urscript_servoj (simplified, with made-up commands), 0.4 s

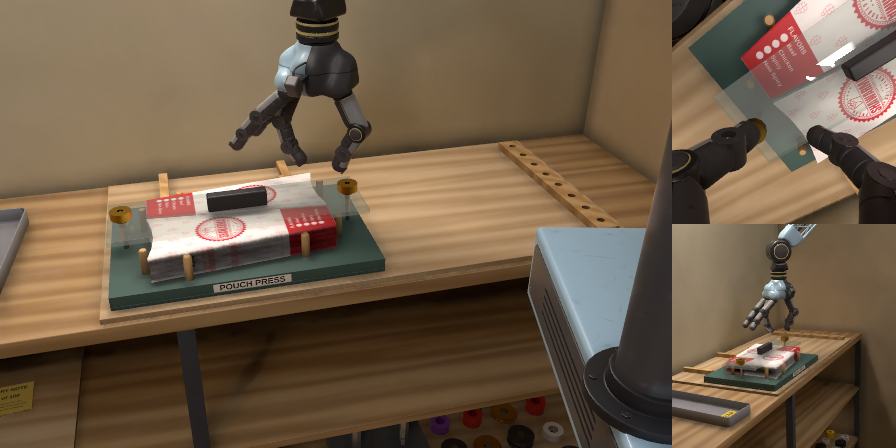R joints -30 38 18 100 -16 44 -14, 558 470 147, 1 1 -100, 34 94 1, 43, tips 0 -34 176, 30 124 157, 0 32 178, -30 125 157. Torso joints 569. Camera -432 396 582, 87 4 -49, 4 -100 -1
servoj([-0.5231, 0.6558, 0.3160, 1.7412, -0.2728, 0.7751, -0.2487])
rq_move(184)
set_thumb([0.000, -0.034, 0.176])
set_index([0.030, 0.124, 0.157])
set_middle([0.000, 0.032, 0.178])
set_ring([-0.030, 0.125, 0.157])
set_torso([0.569])

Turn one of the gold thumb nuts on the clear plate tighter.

servoj([-0.4400, 0.6637, 0.3456, 1.7893, -0.3198, 0.7419, -0.4392])
set_thumb([0.000, -0.034, 0.175])
set_middle([0.000, 0.032, 0.177])
set_ring([-0.030, 0.124, 0.157])
